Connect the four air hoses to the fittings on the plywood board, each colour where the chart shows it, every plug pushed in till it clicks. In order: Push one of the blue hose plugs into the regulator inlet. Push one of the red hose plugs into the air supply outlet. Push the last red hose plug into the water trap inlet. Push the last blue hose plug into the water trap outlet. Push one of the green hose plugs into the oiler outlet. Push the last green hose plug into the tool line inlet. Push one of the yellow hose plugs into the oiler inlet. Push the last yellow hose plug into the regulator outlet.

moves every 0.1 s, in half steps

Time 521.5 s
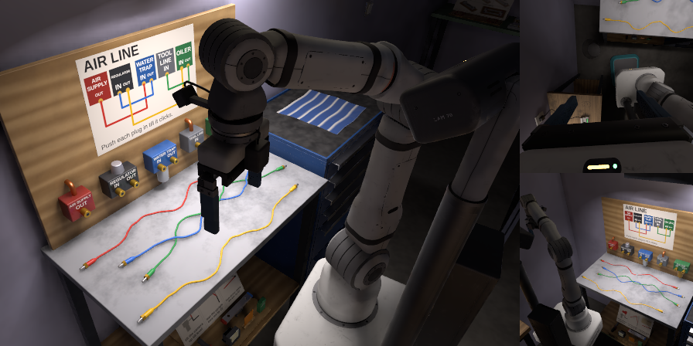C537 R499602367500600500548500587110e573575413

hold
B503500494
B511500479
B519499460
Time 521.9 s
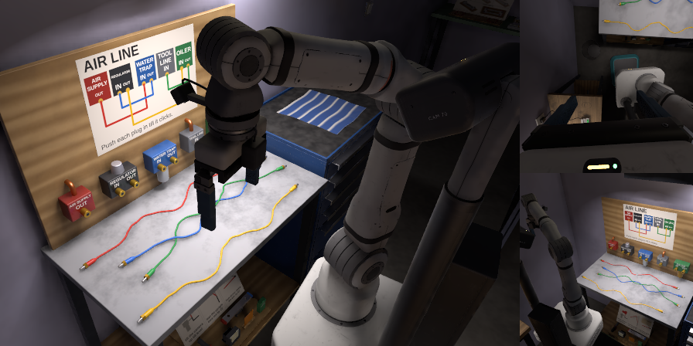C537 R497602370500600500550500586110e572575415

R493500508 B522500447
B520501446
B513500455
hold
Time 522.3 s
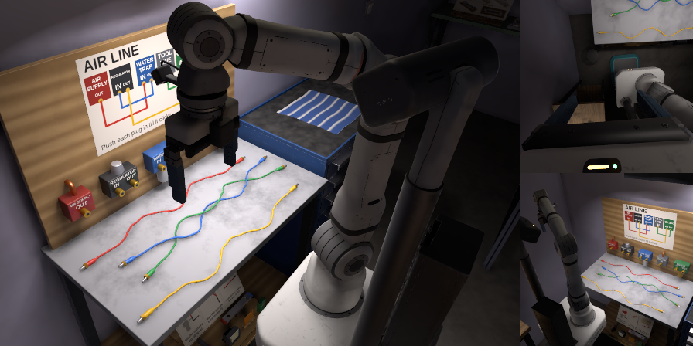C537 R486602382500600500558500581110e566575419

hold
R505500496
hold
hold
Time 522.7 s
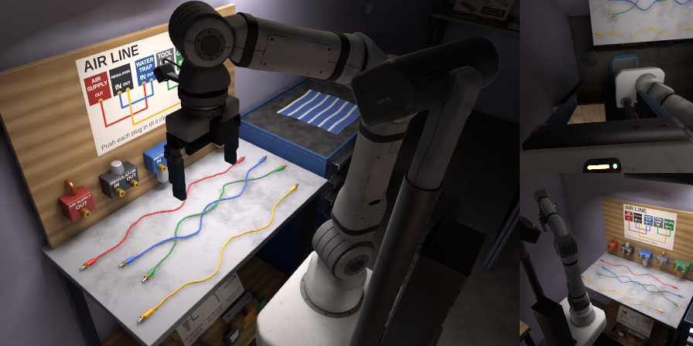C537 R487602383500600500559500580110e566575419

hold
hold
R491512509501496502460 B500500500
R478530524499490503460
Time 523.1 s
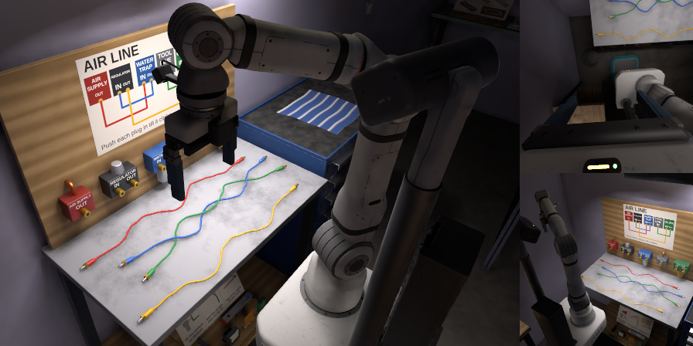C537 R485604384499600500558500582110e567575419

R465548537500482504460
R456560546501476506460
R447570555499472507460
R442576559500470509460
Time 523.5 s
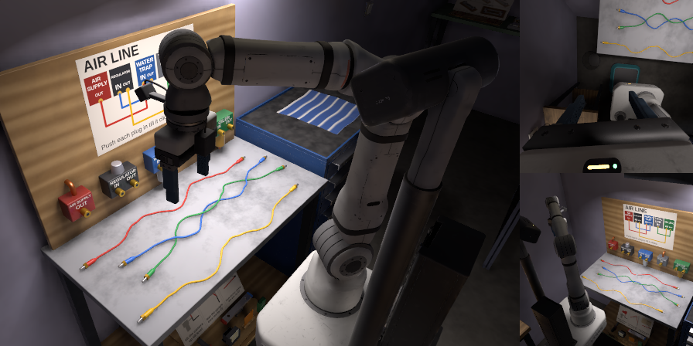C537 R476617394495600498543503590077e567575419

R441578562500470509460
R442578559500468509466
R440578560500468509500
R440580560501468511500
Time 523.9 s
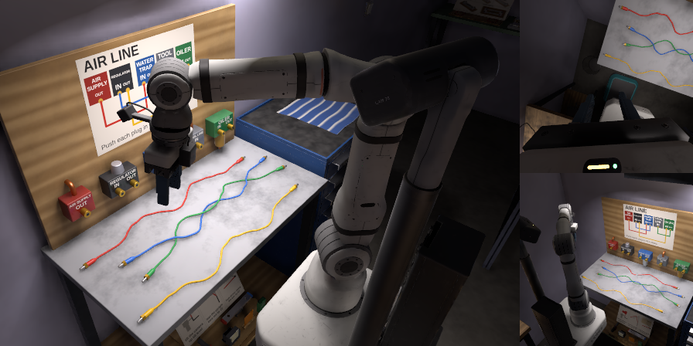C537 R464633407490599496521506598041e563575417

R440580560501468511500
R440578560501466511500
R440578563501466511500
R441578562500466509500
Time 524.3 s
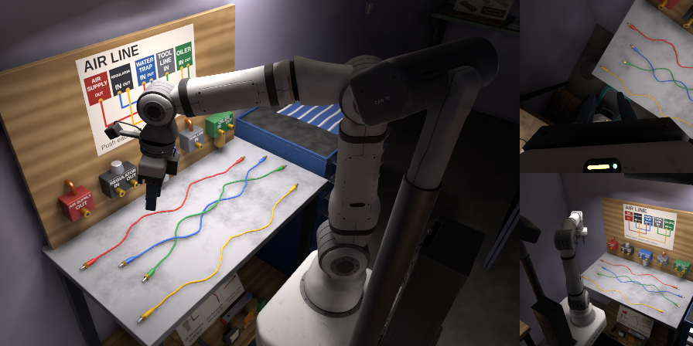C537 R451650419484599493497507600038e554575417

R440578560500468509500
R440578560501468511500
R440580560501466511500
R442578559500466509500
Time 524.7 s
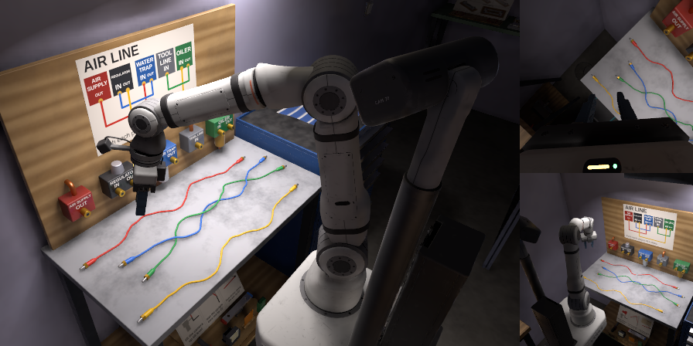C537 R440666432481597488473506596038e539577421

R441580558500468509500
R443582557501468511500
R446586553501468511500
R451590551500468509500
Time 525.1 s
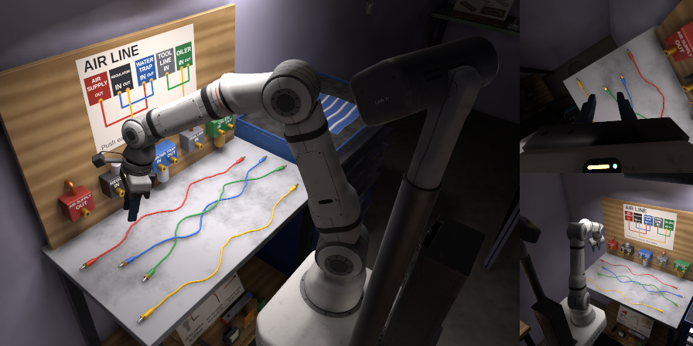C537 R428683443478596483452504587038e523583428

R455596544500470509500
R459598540498470510500
R465602533498470510500
R470604530500472509500
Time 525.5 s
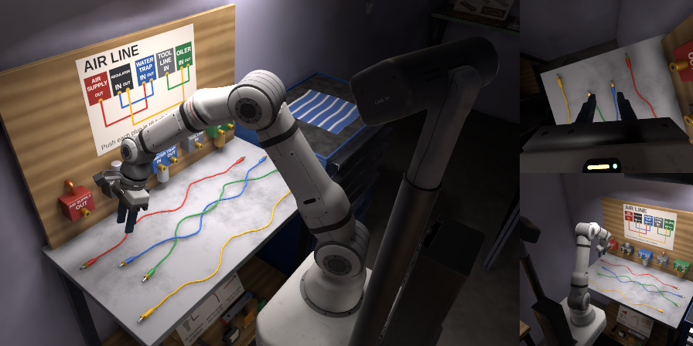C537 R420704451477594477434502575038e507593437

R478602519501482506500
R486592513500490504500
R495578507
R497562504
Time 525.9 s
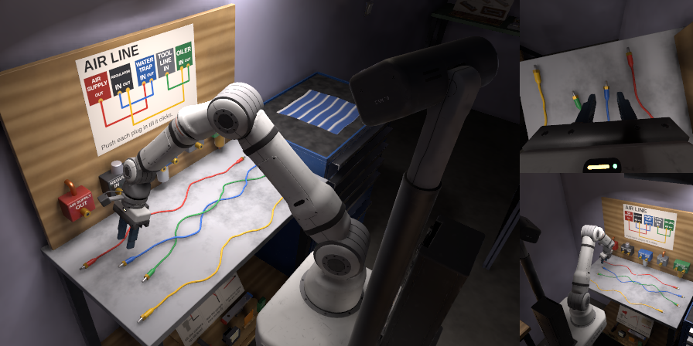C537 R418722454476594475429500570038e496603443

R500546500
R499530498
R500514500
R500504500
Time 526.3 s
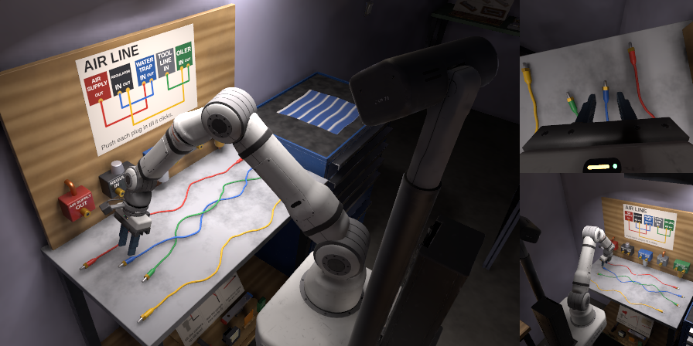C537 R418728454476594475429500570038e493606444

hold
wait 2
R502516499
R501532497500502500500
R501542497
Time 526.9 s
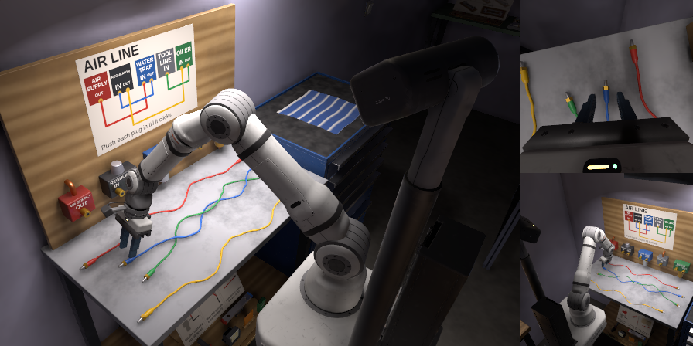C537 R418731453476594475429500571038e491608445

R499542498500502500500
R502538499
R500532500
R500522500
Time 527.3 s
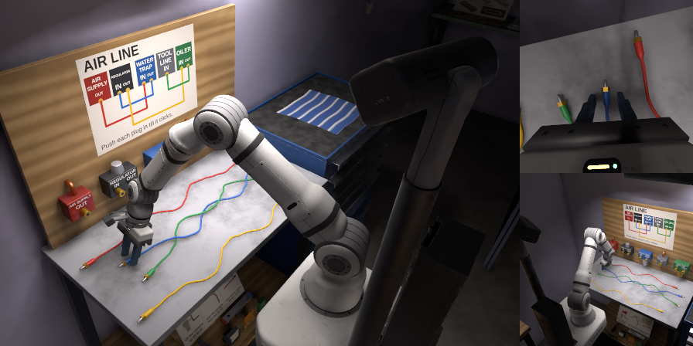C537 R418739453476594476430500571038e488612446

R500514500
R500508500
R500508500500500500462
hold
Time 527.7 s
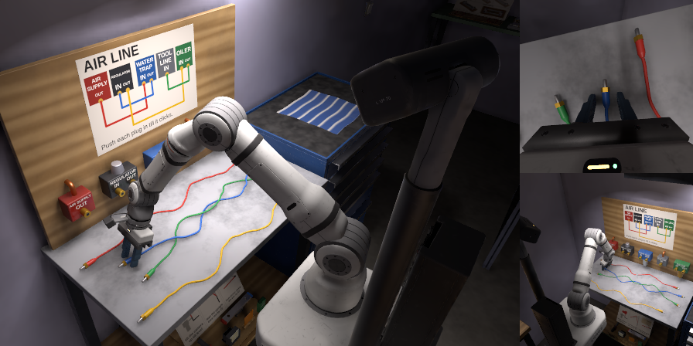C537 R418740453476594476430500571038e487613446

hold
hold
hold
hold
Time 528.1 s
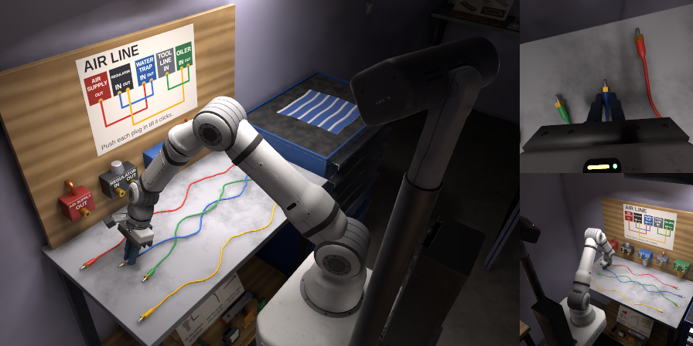C537 R418740453476594475430500571012e487613446

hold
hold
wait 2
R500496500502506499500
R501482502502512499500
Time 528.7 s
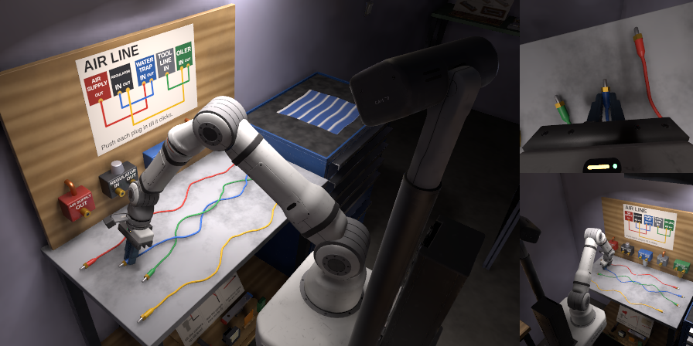C537 R418740453475594477432500573012e488613446

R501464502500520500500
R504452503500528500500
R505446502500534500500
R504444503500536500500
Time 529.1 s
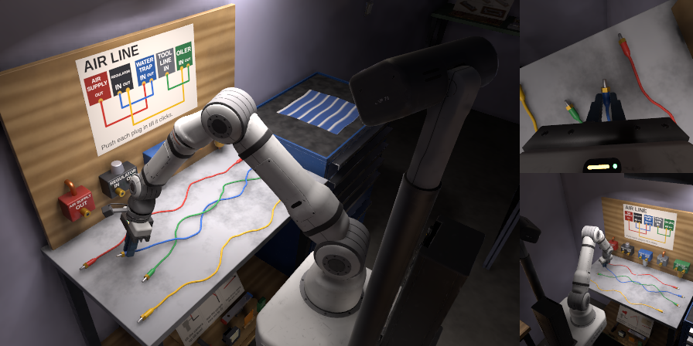C537 R419730454471594482448500585014e493606443

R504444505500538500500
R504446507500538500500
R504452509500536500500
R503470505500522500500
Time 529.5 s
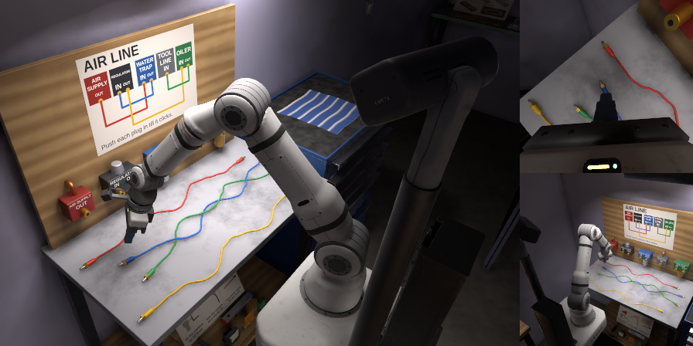C537 R419720455467594491472500596000e500599439

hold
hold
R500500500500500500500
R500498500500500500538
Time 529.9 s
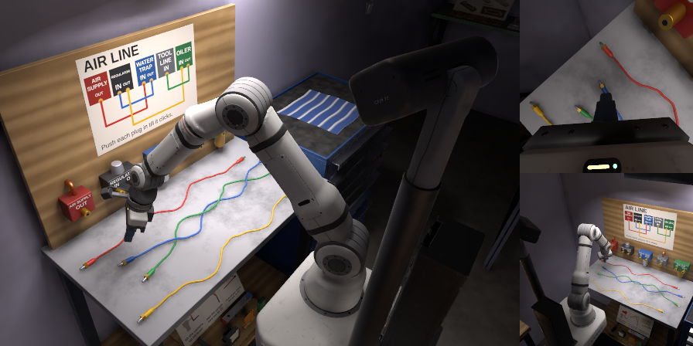C537 R419719455467594491473500596000e501598439

R498500496500494500500
R495506494500488500500
R494512492500480500500
R495518494500474500500
